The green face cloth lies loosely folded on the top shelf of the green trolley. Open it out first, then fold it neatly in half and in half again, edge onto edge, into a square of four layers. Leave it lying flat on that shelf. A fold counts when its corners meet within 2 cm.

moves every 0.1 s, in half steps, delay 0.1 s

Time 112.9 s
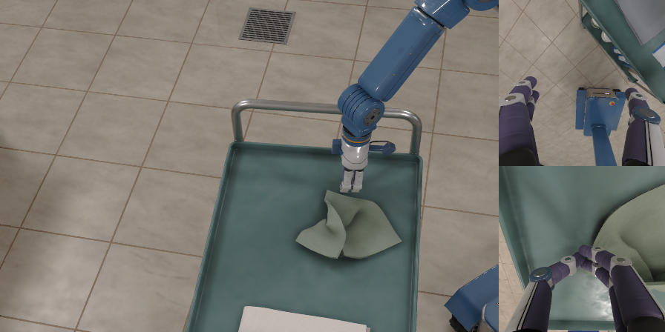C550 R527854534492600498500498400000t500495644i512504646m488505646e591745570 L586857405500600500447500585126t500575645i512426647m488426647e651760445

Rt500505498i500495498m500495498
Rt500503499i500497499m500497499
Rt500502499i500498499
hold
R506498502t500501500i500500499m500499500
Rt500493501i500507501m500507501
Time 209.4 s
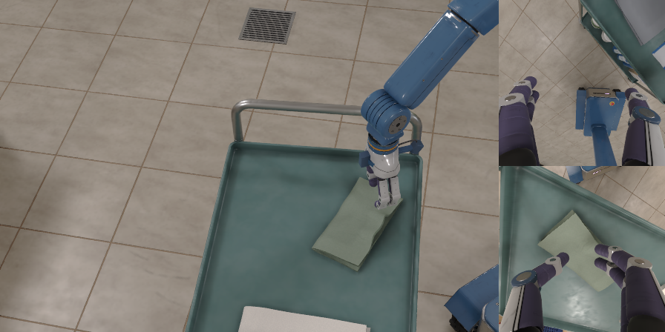C550 R541842518499600500526500403038t500472645i512527646m488527647e603737557 L586857405500600500447500585126t500575645i512426647m488426647e651760445

R498506487500536500500
R499506485500536500500
R499504485500536500500
R498504487498536499500
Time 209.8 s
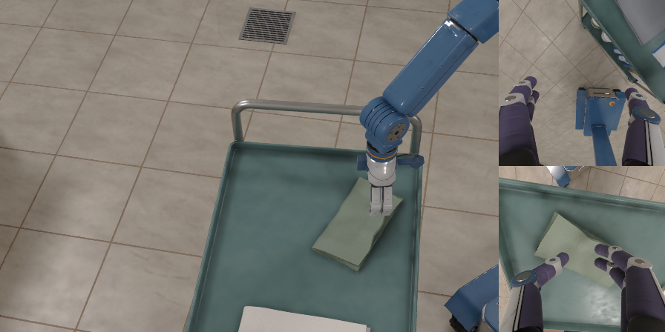C550 R540843515499600500498500400038t500472645i512527646m488527647e603739553 L586857405500600500447500585126t500575645i512426647m488426647e651760445

R498504487498536499500
R498504487499536502500
R499506485499536502500
R499504485500534500500
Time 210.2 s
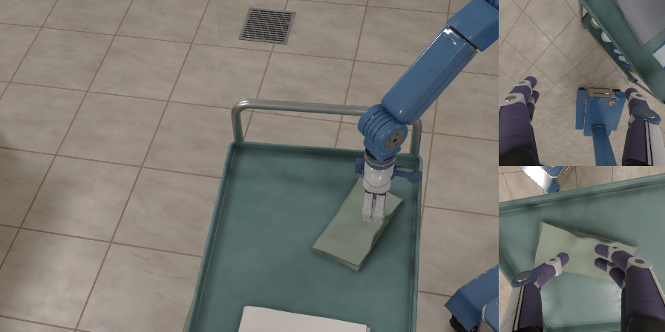C550 R539845511499600500472500404038t500472645i512527646m488527647e602741550 L586857405500600500447500585126t500575645i512426647m488426647e651760445

R500504487498530499500
R501502492498528499500
R502502494500520500500
R501504496500514500500
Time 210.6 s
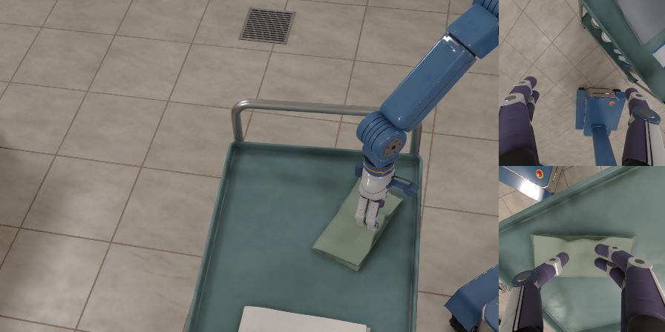C550 R538846508500600500451500413038t500472645i512527646m488527647e601743547 L586857405500600500447500585126t500575645i512426647m488426647e651760445

R501512498
R502522501499502502500
R504526501
R504526501t500498500i500502500m500502500
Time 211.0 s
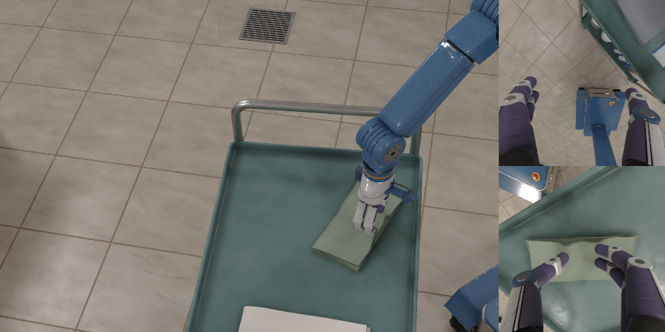C550 R538850508499600500447499415038t500472645i512527646m488527647e600745546 L586857405500600500447500585126t500575645i512426647m488426647e651760445

R503520503
R503516503t500496500i500504500m500504500
R503512503
R504508501t500498500i500502500
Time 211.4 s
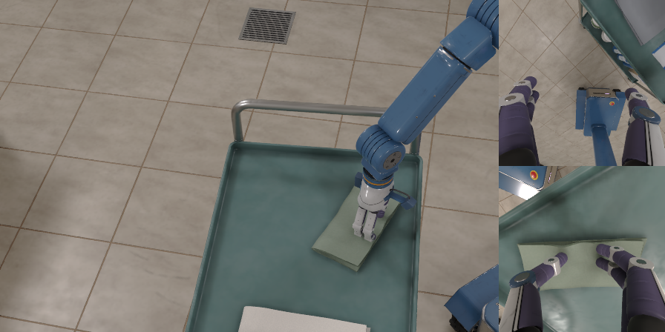C550 R538854508499600500447499415044t500469645i512530646m488530647e599747545 L586857405500600500447500585126t500575645i512426647m488426647e651760445

hold
hold
R503490503
R503482503t500497500i500503500m500503500
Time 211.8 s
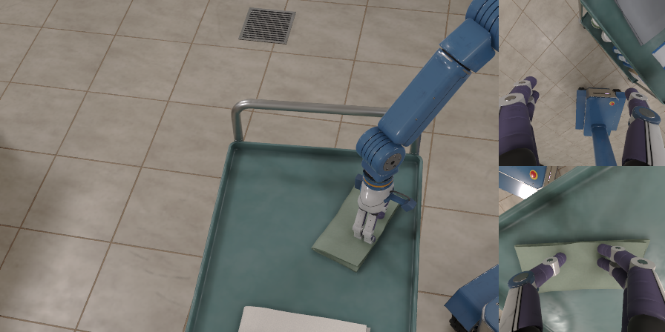C550 R538855508499600500447499415046t500468645i512531646m488531647e598748545 L586857405500600500447500585126t500575645i512426647m488426647e651760445

R501476504
R497476508t500495500i500505500m500505500
R495478509
R493482508t500495500i500505500m500505500
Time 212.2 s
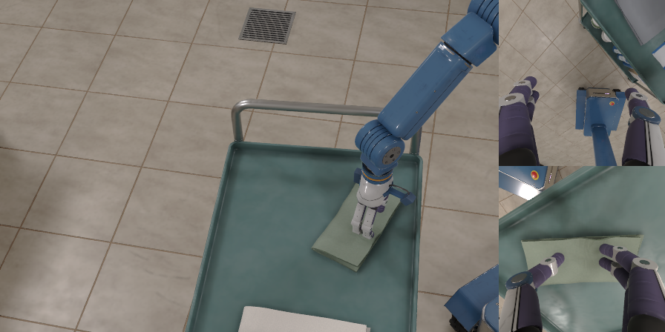C550 R537851508499600500447499415054t500464645i512535646m488535647e599746546 L586857405500600500447500585126t500575645i512426647m488426647e651760445

R493484508
R495486507t500495500i500505500m500505500
R495490507
R495494509t500495500i500505500m500505500
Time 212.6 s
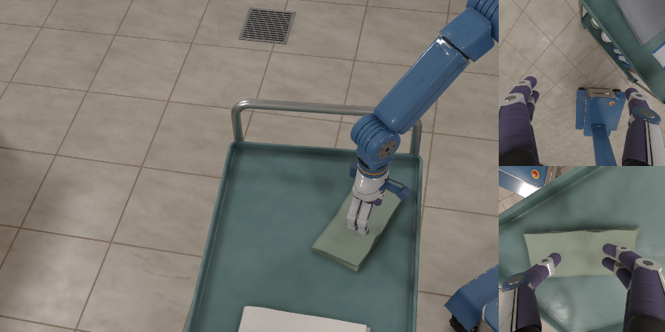C550 R535848509499600500447499415063t500459645i512539646m488539647e599745548 L586857405500600500447500585126t500575645i512426647m488426647e651760445

R495498509i500504500
R495498509
R498498506
hold
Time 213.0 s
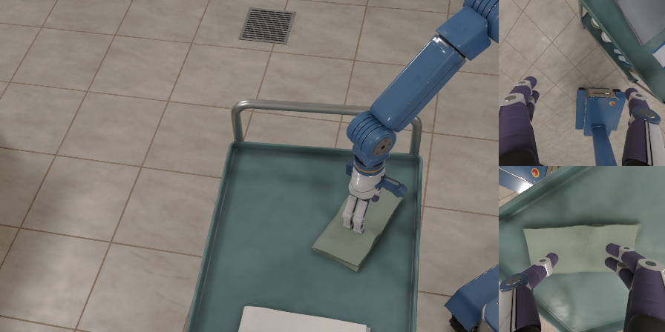C550 R533847511499600500447499415071t500455645i512543646m488543647e598746549 L586857405500600500447500585126t500575645i512426647m488426647e651760445

hold
R501510498
R498522495497500501500
R499528497
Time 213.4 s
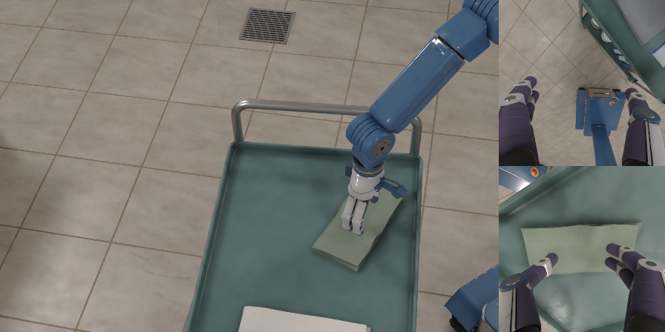C550 R533849510499600500447499415071t500455645i512544646m488543647e597747549 L586857405500600500447500585126t500575645i512426647m488426647e651760445

R501526503
R503520503
R506516502
R504510501
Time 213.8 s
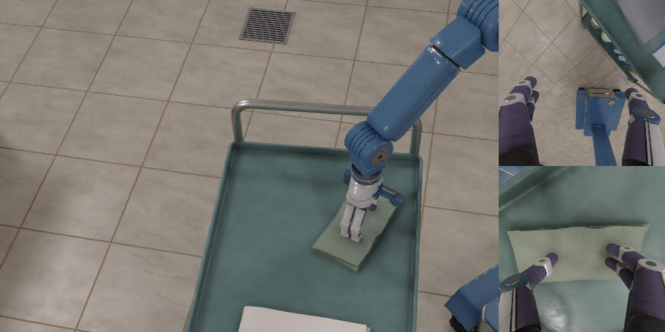C550 R532855510499600499447498415071t500455645i512544646m488543647e595749548 L586857405500600500447500585126t500575645i512426647m488426647e651760445

R503506503
R503504503
hold
Rm500501500
hold
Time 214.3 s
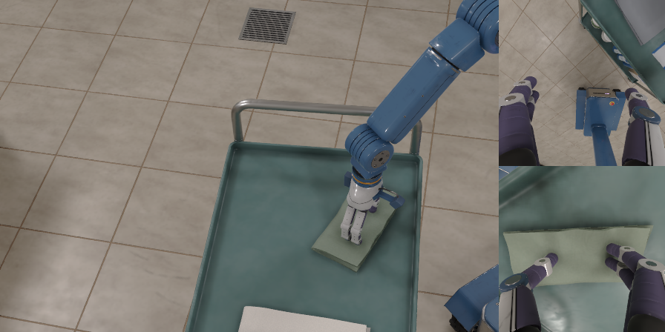C550 R533856510498600499447498415072t500455645i512544646m488544647e595750547 L586857405500600500447500585126t500575645i512426647m488426647e651760445

Rt500501500i500499500m500499500
Rt500507500i500495500m500495500
Rt500513499i500490499m500490499
Rt500517498i500487499m500487499
Rt500514498i500488499m500488499
Rt500509499
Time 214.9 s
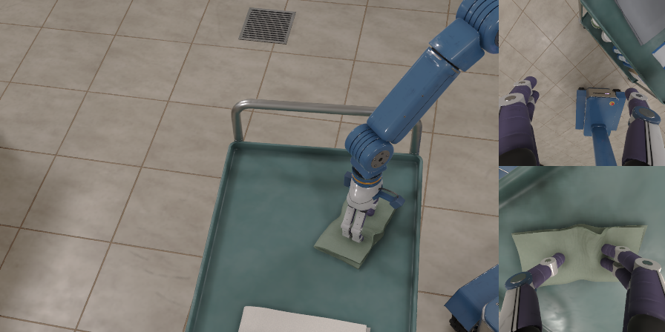C550 R533856510498600499447498415049t500468644i512534646m488534646e595750547 L586857405500600500447500585126t500575645i512426647m488426647e651760445

Rt500504500i500494500m500495500
Rt500499501i500499501m500499501
Rt500493502i500504501m500504501
Rt500490502i500507501m500507501
Rt500490501i500507501m500507501
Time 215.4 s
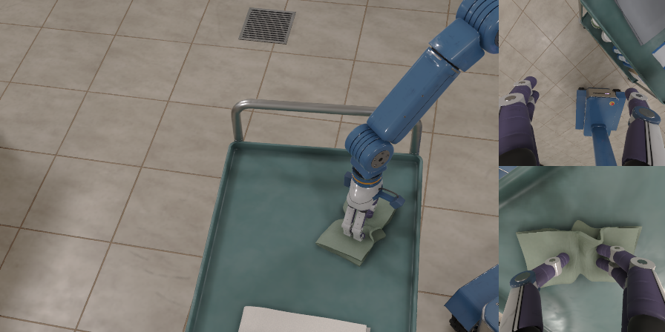C550 R533856510498600499447498415041t500471644i512530646m488529646e595750547 L586857405500600500447500585126t500575645i512426647m488426647e651760445

Rt500492500i500506500m500506500
Rt500494500i500505500m500505500
hold
Rt500498500i500501500m500501500
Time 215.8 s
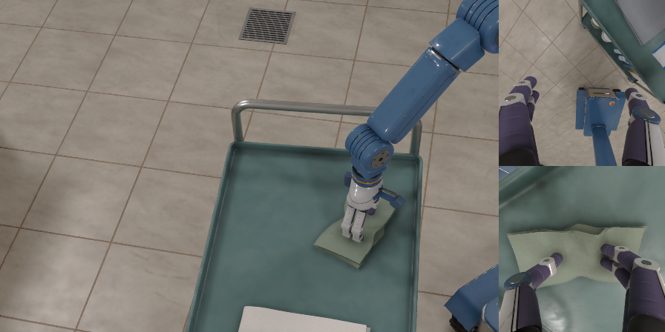C550 R533856510498600499447498415058t500462645i512536646m488536647e595750547 L586857405500600500447500585126t500575645i512426647m488426647e651760445

Rt500506500i500495500m500495500
Rt500513498i500490499m500490499
Rt500517497i500487498m500487498
Rt500515497i500487498m500487498
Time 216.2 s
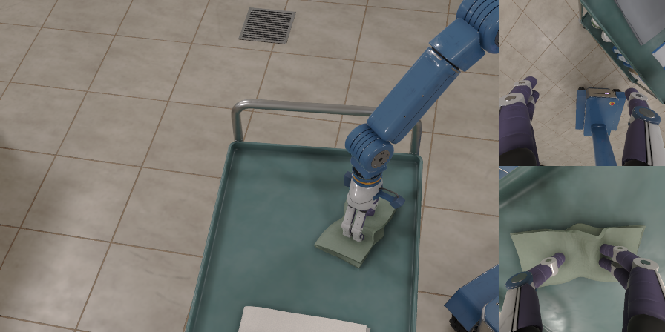C550 R533856510498600499447498415046t500469644i512532646m488531646e595750547 L586857405500600500447500585126t500575645i512426647m488426647e651760445

Rt500511498i500490499m500490498
Rt500505500i500494500m500494500
Rt500501501i500497501
hold
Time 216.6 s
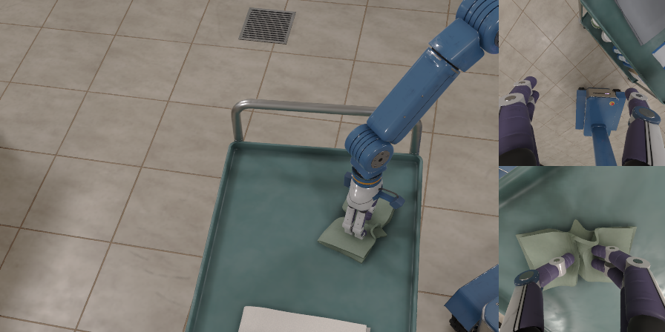C550 R533856510498600499447498415024t500480643i512521645m488521645e594750547 L586857405500600500447500585126t500575645i512426647m488426647e651760445

Rt500498501i500500501m500500501
Rt500496502i500502501m500502501
Rt500495503m500503502
Rt500496502i500502501
Rt500504499i500497500m500497500
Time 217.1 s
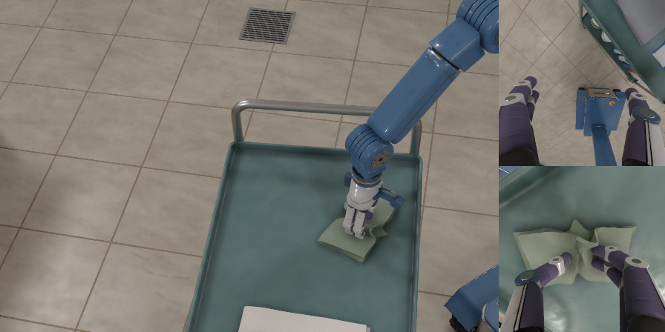C550 R533856510498600499447498415029t500476645i512522646m488522646e595750547 L586857405500600500447500585126t500575645i512426647m488426647e651760445

Rt500511496i500492498m500491497
Rt500515495i500489497m500488496
Rt500512496i500490497m500490497
Rt500509497i500493498m500492498
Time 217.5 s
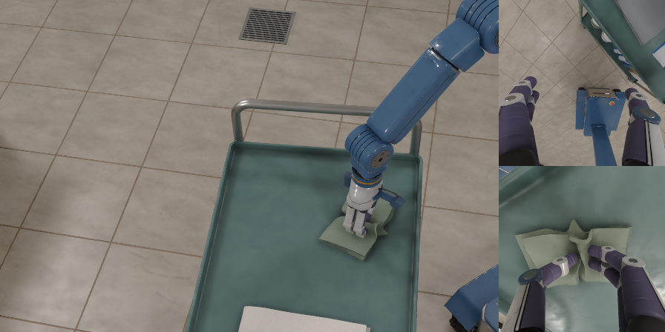C550 R533856510499600499447498415012t500486642i512515644m488516644e595750547 L586857405500600500447500585126t500575645i512426647m488426647e651760445

Rt500507498i500494499m500492498
hold
Rt500506498i500494499m500492498
hold
Rt500507498i500494498m500492498
Ri500494498m500492498
Rm500491498
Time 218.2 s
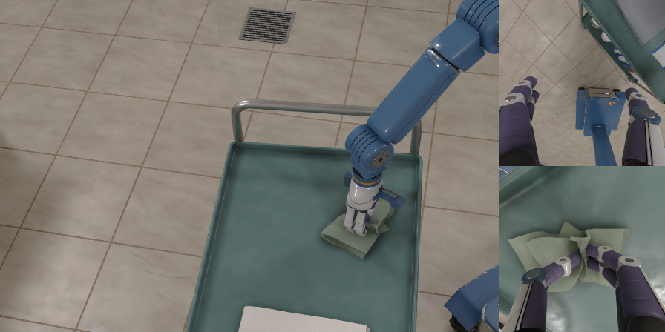C550 R533856510498600499447498415006t500490642i512512645m488514645e595750547 L586857405500600500447500585126t500575645i512426647m488426647e651760445

Rt500508497i500493498
hold
Ri500492498m500491497
hold
Rm500490497
hold
Rt500504499i500496498m500494498
Rt500497501i500503500m500501500
Rt500492503i500507501m500505501
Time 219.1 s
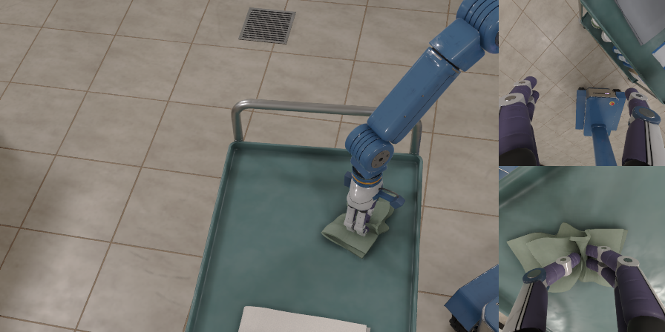C550 R533856510498600499447498415006t500489643i512511645m488513646e595750547 L586857405500600500447500585126t500575645i512426647m488426647e651760445

Rt500491503i500507502m500506501
Rt500492502i500507502m500506501
Rt500490501i500509501m500508501
Rt500491501i500509501m500508501
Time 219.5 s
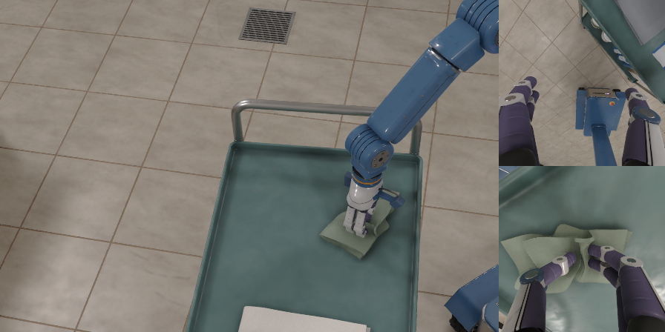C550 R533856510498600499447498415018t500482645i512517646m488517646e595750547 L586857405500600500447500585126t500575645i512426647m488426647e651760445

Rt500492501i500508501m500507501
hold
Rt500494501i500507501m500507501
Ri500507501
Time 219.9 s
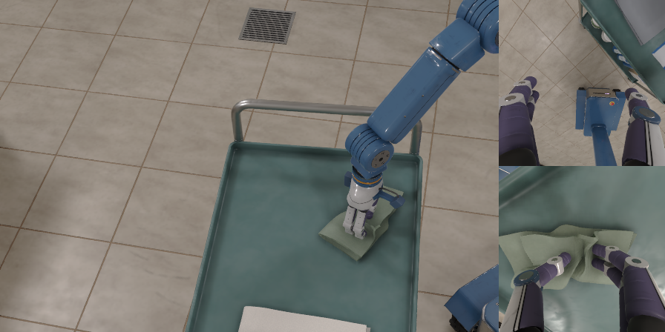C550 R533856510499600499447498415031t500475646i512523646m488523646e595750547 L586857405500600500447500585126t500575645i512426647m488426647e651760445

Rt500492500i500509500m500509500
Ri500508500m500509500
Rt500491500i500510500m500510500
Rm500508500
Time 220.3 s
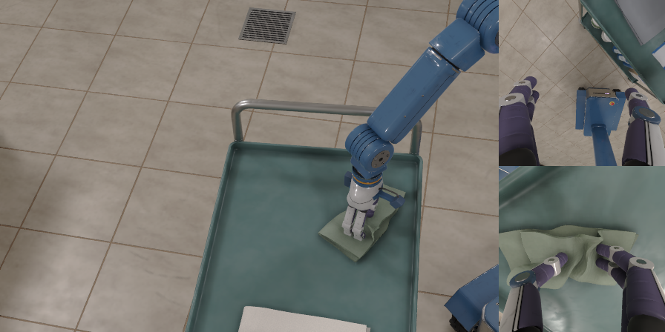C550 R533856510499600499447498415043t500469645i512529646m488530646e595750547 L586857405500600500447500585126t500575645i512426647m488426647e651760445

Rt500492500i500509501m500509500
Rt500493500
Rt500492500i500509500m500508500
hold
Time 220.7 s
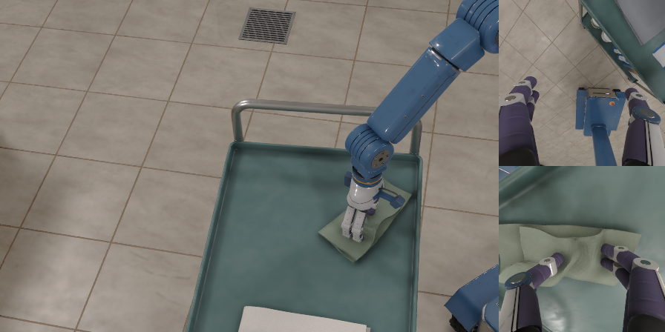C550 R533856510499600499447498415056t500463645i512536647m488537646e595750547 L586857405500600500447500585126t500575645i512426647m488426647e651760445

Rt500502500i500499500m500499500
Rt500510499i500491499m500492499
Rt500516498i500486499m500487499
Rt500516497i500487498m500487499
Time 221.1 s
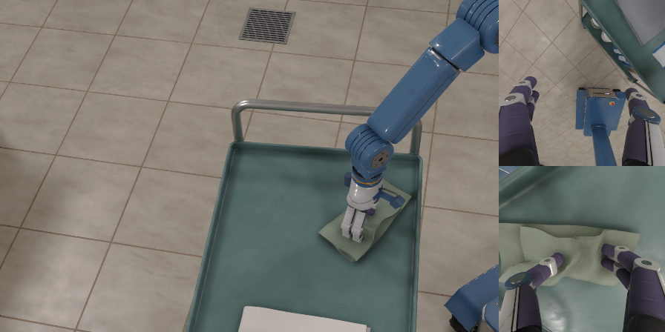C550 R533856510498600499447498415051t500467645i512534646m488535646e595750547 L586857405500600500447500585126t500575645i512426647m488426647e651760445

Rt500510498i500491499
Rt500501500i500499500m500498500
Rt500490502i500507501m500506501
Rt500485503i500512502m500511502
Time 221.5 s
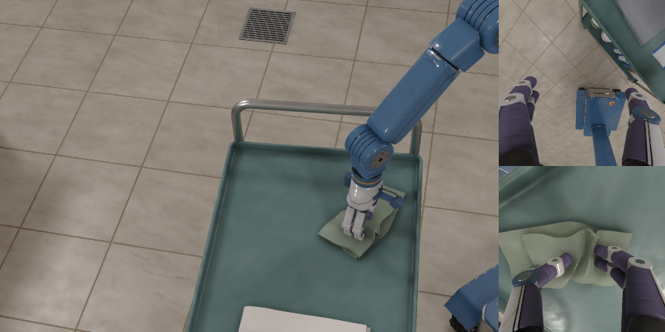C550 R533856510498600499447498415032t500477643i512525645m488527645e595750547 L586857405500600500447500585126t500575645i512426647m488426647e651760445

Rt500485502i500512501m500511501
Rt500488501i500510501m500509501
Rt500491501i500508501m500508501
Rt500493501i500507501
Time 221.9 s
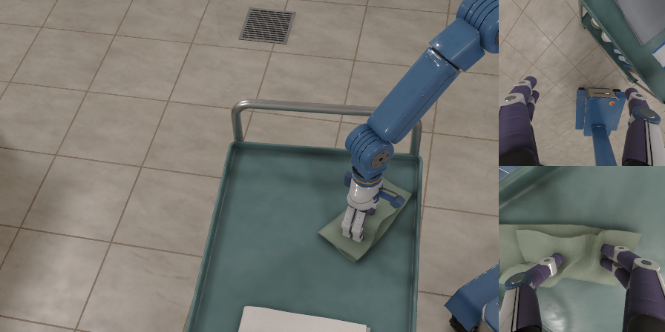C550 R533856510498600499447498415057t500462645i512536646m488536647e595750547 L586857405500600500447500585126t500575645i512426647m488426647e651760445

Rt500492500i500509500m500508500
Rt500492499i500509500
Rt500491499i500511500m500510499
Rt500492500i500509500
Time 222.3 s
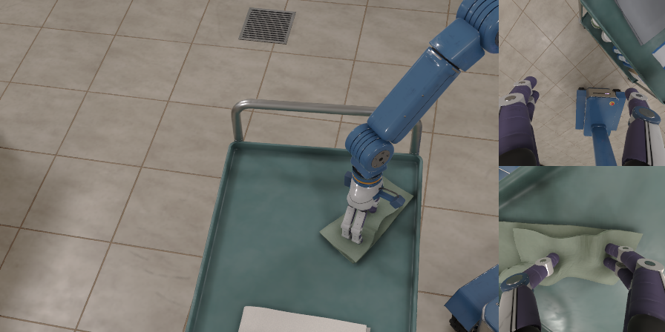C550 R533856510498600499447498415069t500456645i512543646m488542647e595750547 L586857405500600500447500585126t500575645i512426647m488426647e651760445

Rt500491500i500509500m500510499
Ri500507500
Rt500492500i500508500m500508500
hold
